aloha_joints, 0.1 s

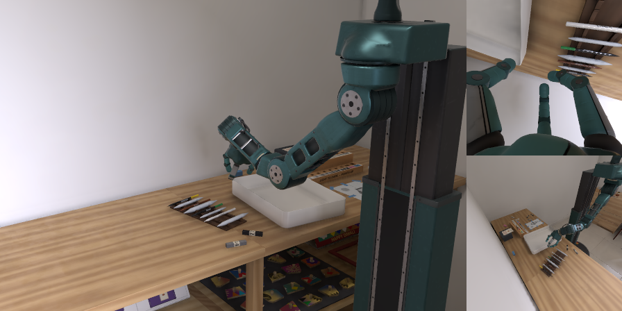R joints 88 41 72 -45 -92 -68, 5 -616 143, -11 -57 -81, 96 -28 6, 46, tips 0 -61 152, 14 8 153, -14 8 153. Torso joints 667. Base. Camera 1046 785 747, -57 -77 -30, -80 60 0
[1.537, 0.708, 1.264, -0.788, -1.611, -1.191, 0.31, 0.000, -0.061, 0.152, 0.014, 0.008, 0.153, -0.014, 0.008, 0.153, 0.667, 0.000, 0.000, 0.000]

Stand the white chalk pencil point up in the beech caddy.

[1.541, 0.707, 1.265, -0.785, -1.609, -1.193, 0.31, 0.000, -0.061, 0.153, 0.014, 0.008, 0.153, -0.014, 0.008, 0.153, 0.667, 0.045, 0.000, 0.000]
